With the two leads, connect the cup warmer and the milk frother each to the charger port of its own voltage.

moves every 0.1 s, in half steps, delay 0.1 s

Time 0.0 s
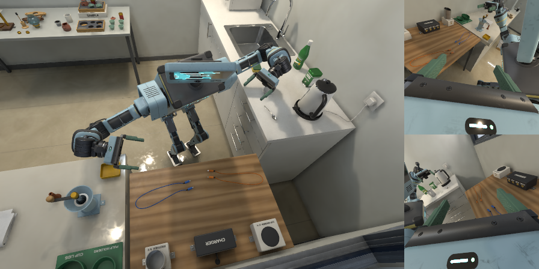C556 R447686348599517498494525403110e371728402 L576676440428539442435492576110e617682544

hold
R500496500 L500496500
R499486501e501490499 L499486501e496482504
R499472501e501478499 L499472501e493464507
R499460501e501466499 L499460501e491454505
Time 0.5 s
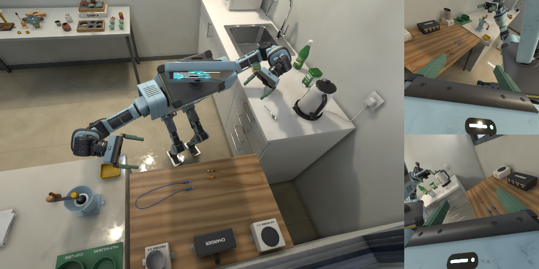C556 R447684348599516499494525403110e371727402 L576674440428539442435492576110e616681544

R499452501500500500500e500456497 L499450501e491450503
R500450500e500454500 L500452500499500499500e491450503
R500456500e499458501 L500458500e494454503
R500462500e499462501 L500462500e494456503
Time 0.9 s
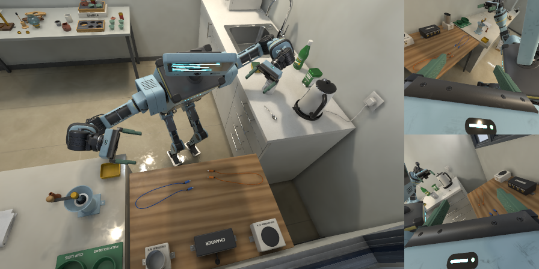C556 R446673348599516499494525403110e371718402 L575663440428539442435493576110e614670544

R500462500e499462501 L500462500e494456503
R500460500499500499500e499458501 L500460500e494456503
R500460500e499458501 L500460500e496456501
R500458500e499456501 L500458500e494454503
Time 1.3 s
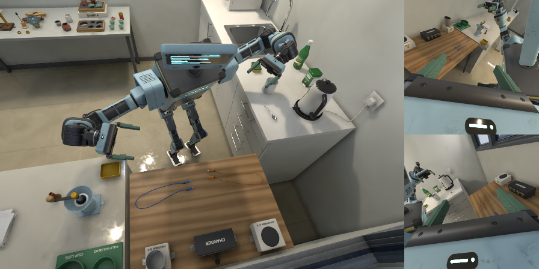C556 R446665349599516499495524403110e371709402 L575654440428539442435493576110e613660545

R500460500e499458501 L500460500e494454503
R500462500e499458501 L500462500e494456503
R500462500e499458501 L500460500e496456501
R501460499e500456500 L501460499e496454501
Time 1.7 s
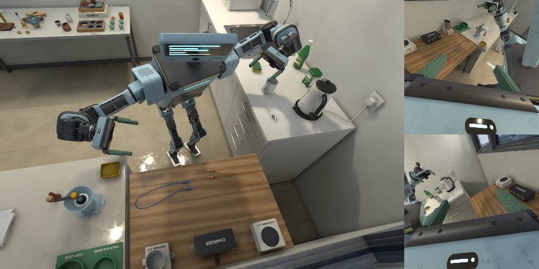C556 R446656349599516499495525403110e370700402 L575645440428539442435493576110e612650545

R501466499e501462501 L501468499e496454501
R500482497501500501500e501474501 L503482497501500501500e497462503
R502496496e501490501 L502494496
Re501500499
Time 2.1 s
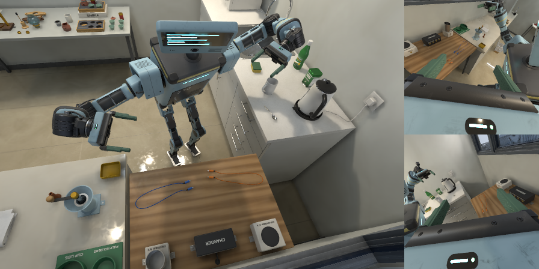C556 R446650348599516499495525403110e370691403 L576639440428539442435493576110e611640546

R500500500
hold
hold
L500500500
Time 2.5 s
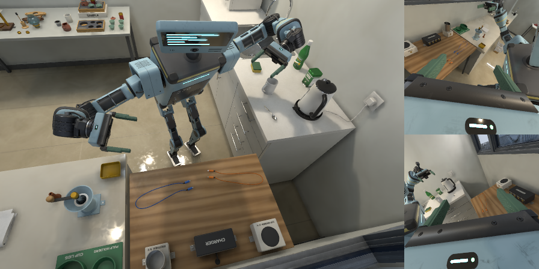C556 R447650348599516499495525403110e371692403 L576640440428539442435493576110e611640545

B501501507
B501503519
B502505534
B503506546
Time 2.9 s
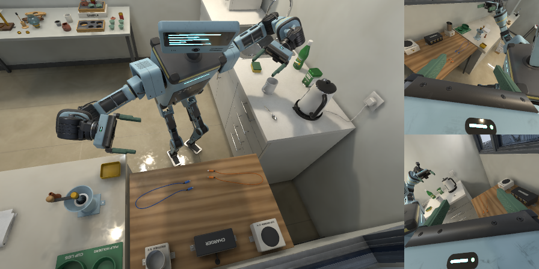C556 R453650347599516503498525403110e374692400 L579640443430539440432493573110e610640549

B504508557
B505509565
B505510570
B505510572
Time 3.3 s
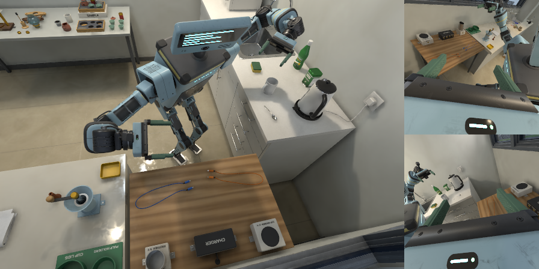C556 R486650345596516520516525405110e396692384 L592640463442539428420493560110e604640570

B505510570
B504509566
B503508558
B503506548
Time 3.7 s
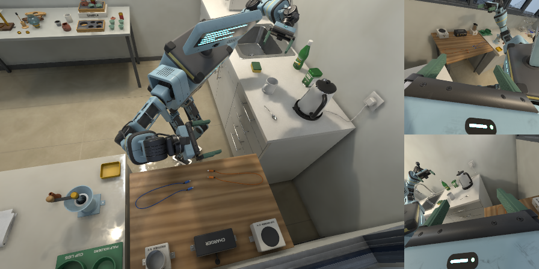C556 R524650351590517540536525410110e428691370 L603640488459539417409493542110e591640596

B503505536
B502503522
B501501508
hold
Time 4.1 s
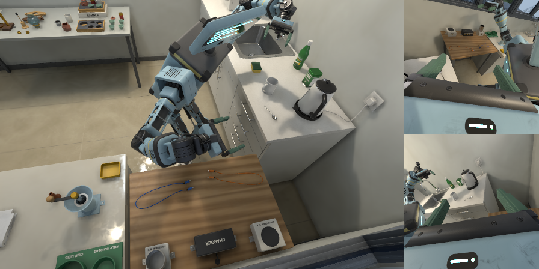C556 R540650356586517549544525414110e446691365 L606640501467539414406493533110e582640609

hold
hold
hold
hold
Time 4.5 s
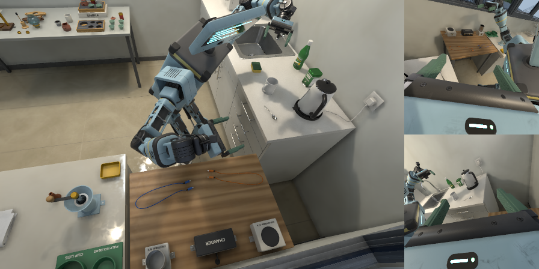C556 R539650356586516548544525414110e446692365 L605640500467539414406493533110e582640609

hold
R499504499500500500495
R492520494497500503500
R486540488494500505486
R476566481490498510500
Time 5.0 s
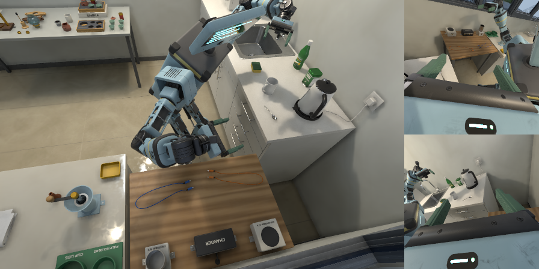C556 R539652355586518548544525413105e447693365 L605640500467539414406493533110e582640609

R467588474488498514490
R463600472487498515500
R461602473484498515489
R460602475484498515500
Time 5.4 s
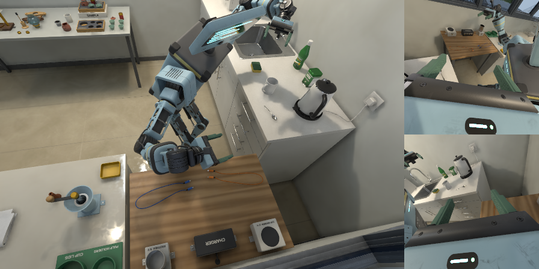C556 R532670350583529547543521412085e447704367 L605640500467539414406493533110e582640609

R458602476485498517490
R457604478485498517500
R455602479485498517489
R455602479485498517500e471520525
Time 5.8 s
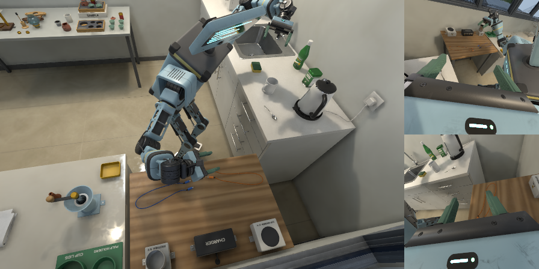C556 R523693345579543544542515410064e445714372 L605640500467539414406493533110e582640609

R454602480484498515491e464512526
R454602483484498515500e461508529
R452600485484498518495e462504527
R450602484484498518500e468510527
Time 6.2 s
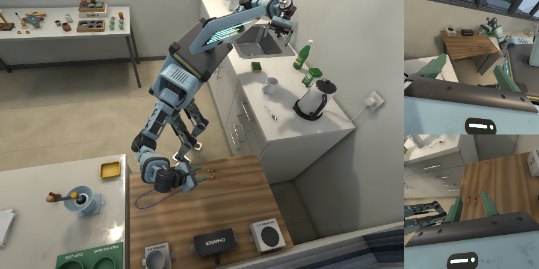C556 R513715340572557539542509410044e438718378 L605640500467539414406493533110e582640609

R448602486485498517500
R449598487485498517500
R452590490484498515500
R463568493488500511500
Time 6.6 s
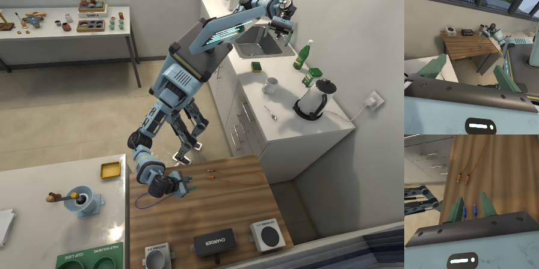C556 R501738337564570533543503410039e432721384 L605640500467539414406493533110e582640609

R476546495491500508500
R489524497
hold
hold
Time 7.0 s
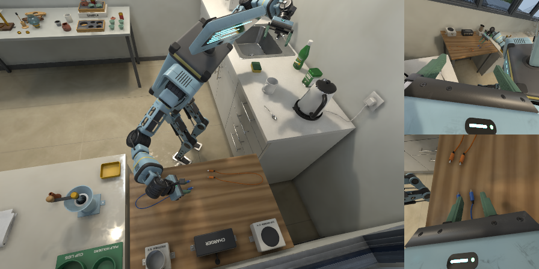C556 R495749336559575528543500410039e429723388 L605640500467539414406493533110e582640609

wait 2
R505514506501500501493
R512532510501500501489
R515544513500502500500
R515546510
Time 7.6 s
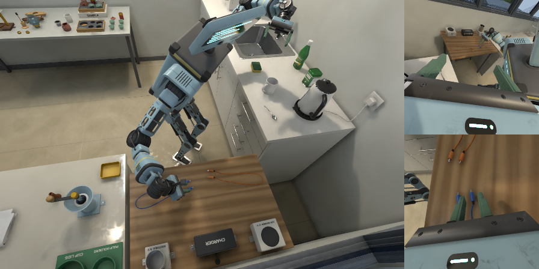C556 R497752337559576529543501410028e429724388 L605640500467539414406493533110e582640609

R510538507
R506526503
R501514501
hold
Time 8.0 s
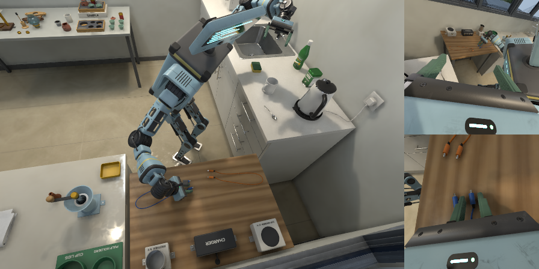C556 R499760338559576528543500410028e430727390 L605640500467539414406493533110e582640609

hold
R499500499500500500494
hold
hold
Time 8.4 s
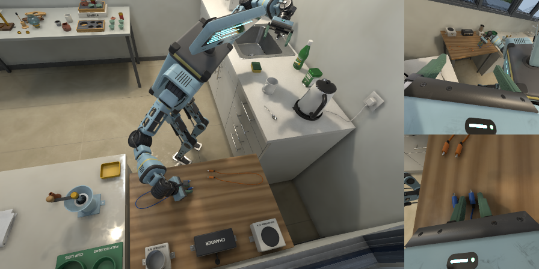C556 R499761338559576528542500409022e430727390 L605640500467539414406493533110e582640609

hold
R500500500500500500478
hold
hold
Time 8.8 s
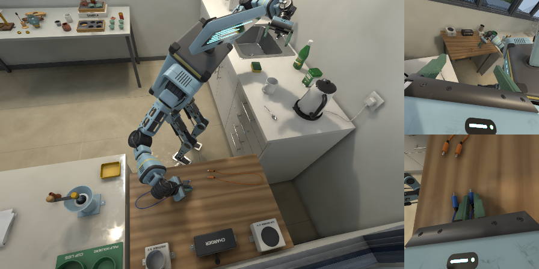C556 R499761338559576528543500409011e430727390 L605640500467539414406493533110e582640609

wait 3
R497480494500504500500
R492460488500508500500
R486448480500518500500e494494500
R480446473500528500500
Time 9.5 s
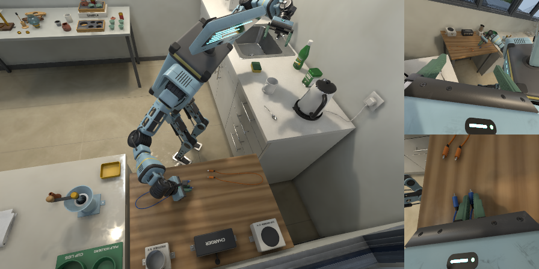C556 R498757337560576526540500408011e429726390 L605640500467539414406493533110e582640609

R477464470500534500500
R475484468500536500500
R475494468500538500500
R475494468500538500500
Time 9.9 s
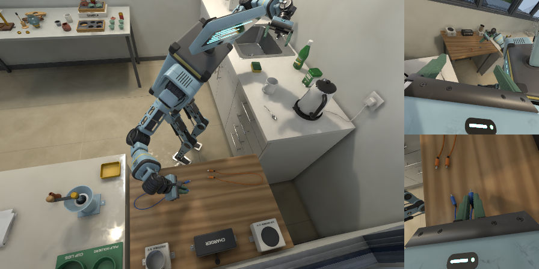C556 R493749330564576511516500401011e427726392 L605640500467539414406493533110e582640609

R474494467500538500500
R474494467500538500500
R473496468500538500500
R473496468500538500500
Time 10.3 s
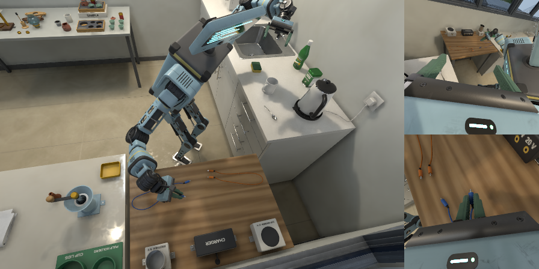C556 R488747323565576492487500401011e425728396 L605640500467539414406493533110e582640609

R471498469500538500500e500512514
R471498469500538500500e502514514
R471500467500538500500
R470502468500538500500
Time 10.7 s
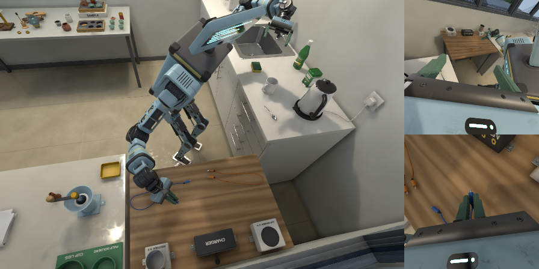C556 R482747316560576473459500409011e424730399 L605640500467539414406493533110e582640609

R470502468500538500500
R470502468499538501500
R468504469499538501500
R467506468500538500500
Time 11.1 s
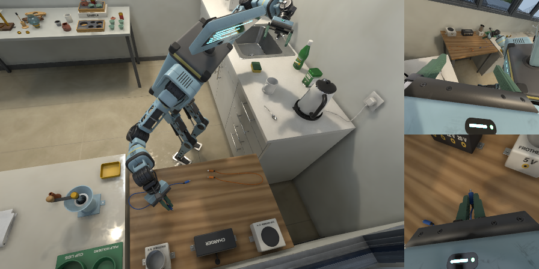C556 R475747309549576457434500424011e424731401 L605640500467539414406493533110e582640609

R467506468500538500500
R467506468500538500500
R467506471500538500500e513510496
R467508468500538500500
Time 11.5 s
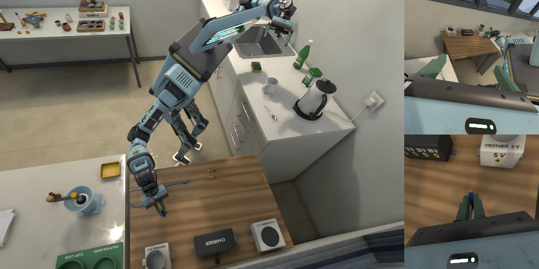C556 R468748301535576445415500447011e425732400 L605640500467539414406493533110e582640609

R474518453500536500500
R483526439500534500500
R490526443500526500500
R494520459499516501500
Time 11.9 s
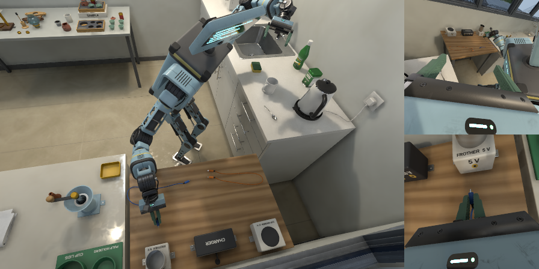C556 R463752291519576437404501472011e430733396 L605640500467539414406493533110e582640609

R496510479
R500502494500502500500
hold
R500500500
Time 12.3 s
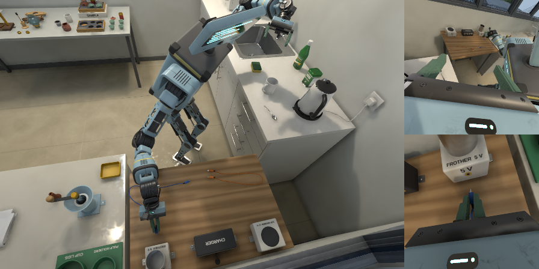C556 R462755285514576436402500479011e433732392 L605640500467539414406493533110e582640609

R500500497
R500500483500498500500
R504498469
R507500463500498500500
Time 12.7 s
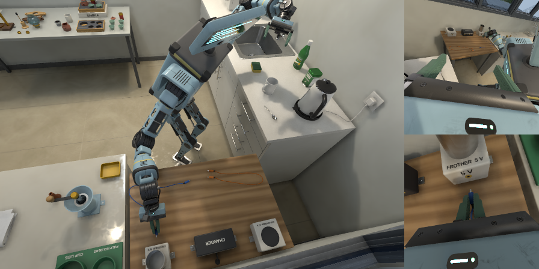C556 R462755283514576436402500478011e434731391 L605640500467539414406493533110e582640609

R507500466
R504498475
R502500482
R503498483
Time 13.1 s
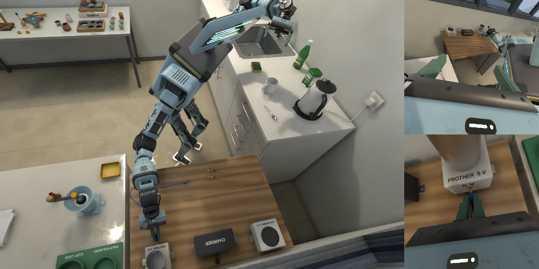C556 R463755276515576436403500478011e437727385 L605640500467539414406493533110e582640609

R505500485
R506498483
R506498480
R509496478
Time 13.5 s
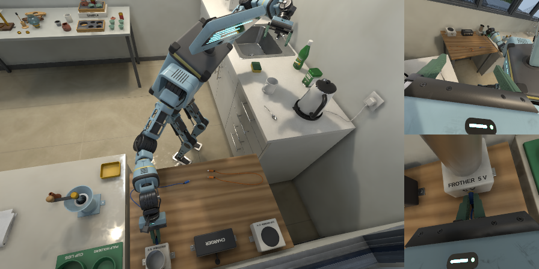C556 R464755274514576437402500478011e438725382 L605640500467539414406493533110e582640609

R509496478
R508496476
hold
hold
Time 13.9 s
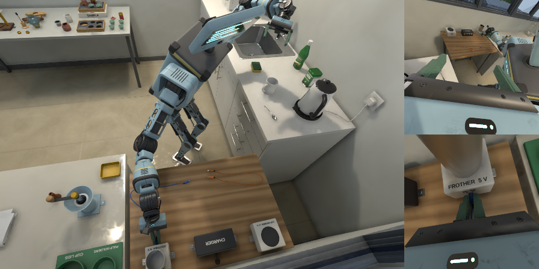C556 R464755273513578438402500478011e439723381 L605640501467539414406493533110e582640609

R506498483
R505498490
R502498496
R499500501
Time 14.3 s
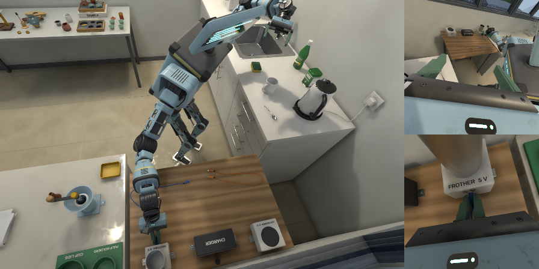C556 R464755273514577438402500478011e439724381 L605640500467539414406493533110e582640609

hold
hold
R501498501
hold
R500498503500500500516
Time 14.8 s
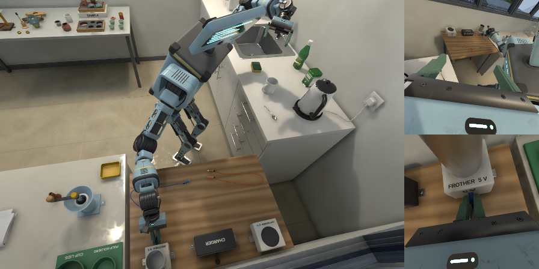C556 R464755273514576436403500478011e438725382 L605640500467539414406493533110e582640609

Re504506502
hold
hold
R498492504
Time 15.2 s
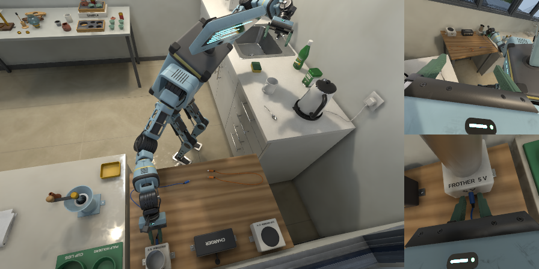C556 R464755274515576436403500478027e439726383 L605640500467539414406493533110e582640609

R497478514
R499464528500494500500
R507456543500484500500
R514462547500474500503
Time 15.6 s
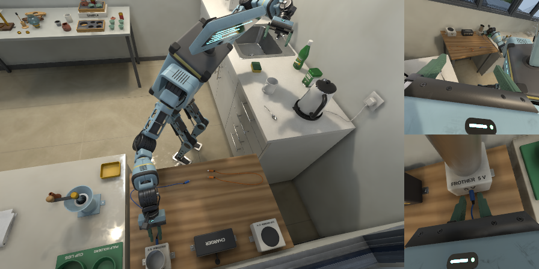C556 R464750277516576436403500476027e436726385 L605640500467539414406493533110e582640609

R520480544500468500500
R523490542500464500500
R524494543500462500500
R524494543500462500504
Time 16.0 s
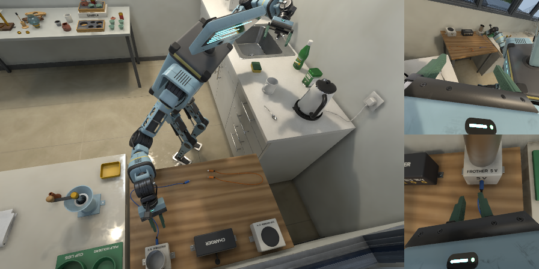C556 R467745287529576441411500455030e431727390 L605640500467539414406493533110e582640609

R524494543501462501500e494504511
R524494543501462501500
R526494542501464499500
R521498543501464499500
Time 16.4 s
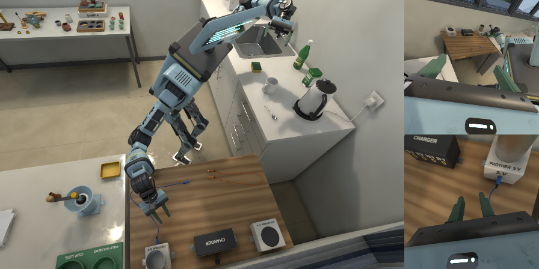C556 R472743297544576453428499431034e429728393 L605640500467539414406493533110e582640609

R523498545500462500500
R523498545500462500503
R523500545500464500500
R520502544500464500503
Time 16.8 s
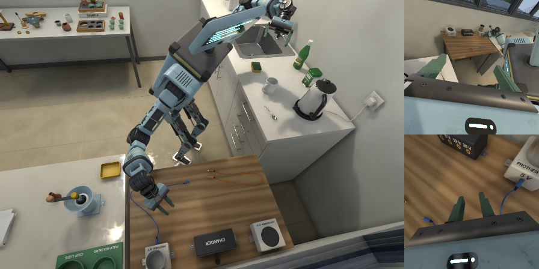C556 R477742307556576467450500413035e427728394 L605640500467539414406493533110e582640609

R520504544500462500500
R521504546500462500500
R521504546501462501500e503502497
R520506544501464501500
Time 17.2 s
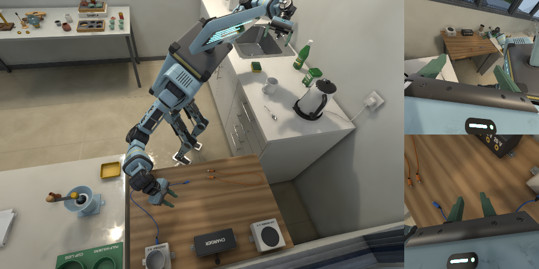C556 R482743317563576484476499403038e426727395 L605640500467539414406493533110e582640609

R520508544501464499500
R519510546501462499500
R519510546500462500500
R519510546500464500500
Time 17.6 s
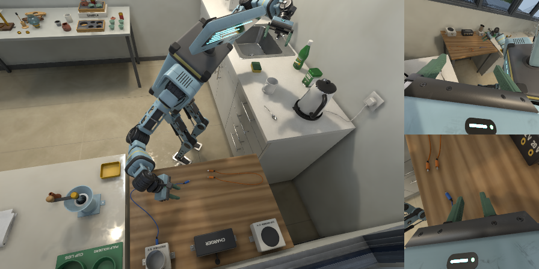C556 R486745327565576503504500400038e426727395 L605640500467539414406493533110e582640609

R517510544500464500500
R516510543500464500500
R516510543501464501500e490480493
R515508536501470501500e486476494
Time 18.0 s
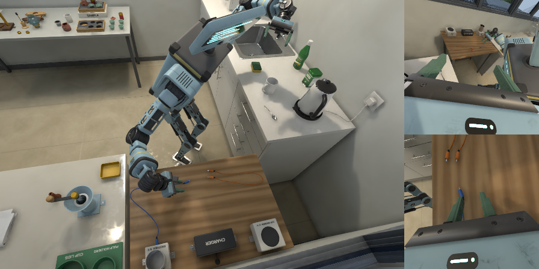C556 R489747337562576520532500405038e426727394 L605640500467539414406493533110e582640609

R511506526500480500500e495486494
R505504514500488500500
hold
R499500501
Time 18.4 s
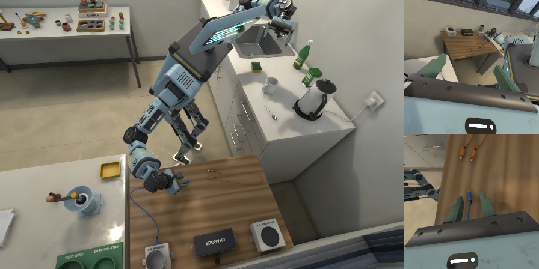C556 R491748343557576531548500412038e424723392 L605640500467539414406493533110e582640609

hold
R500500500
R503508503500500500494
R507524513
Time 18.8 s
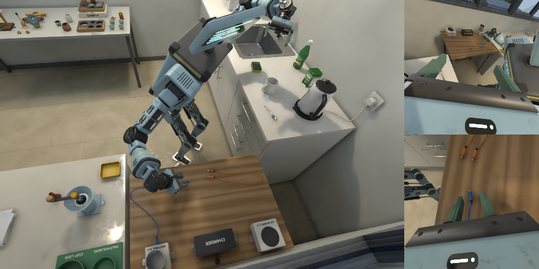C556 R491748344557576531548500412038e424723393 L605640500467539414406493533110e582640609

R511538517500500500495
R514546517
R512544513
R508534506499502499500
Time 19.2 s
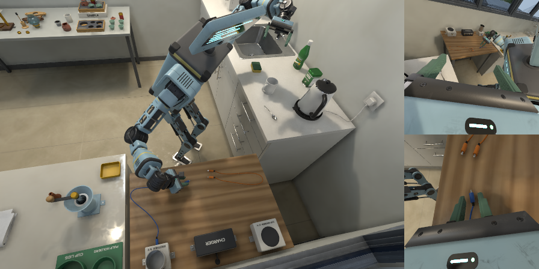C556 R493756347557576531548500412029e424726395 L605640500467539414406493533110e582640609

R503522503
R500508500500500500500
hold
hold
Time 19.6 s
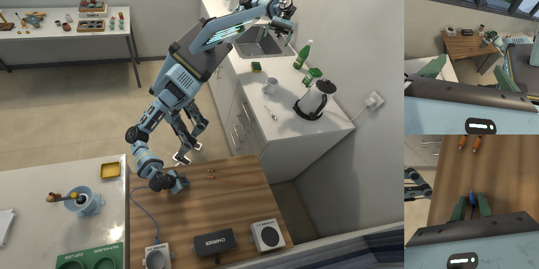C556 R494761348557576530547500412029e425728397 L605640500467539414406493533110e582640609

R500500500500500500494
hold
hold
hold
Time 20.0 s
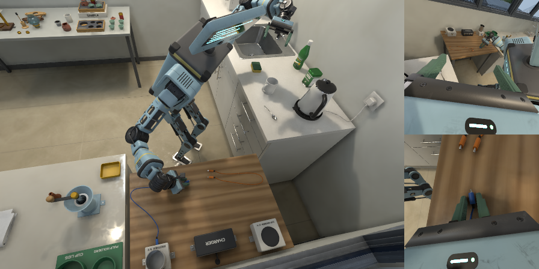C556 R494761348557576531547500412023e425728397 L605640500467539414406493533110e582640609

R500500500500500500478
hold
hold
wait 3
R504482496500504500500
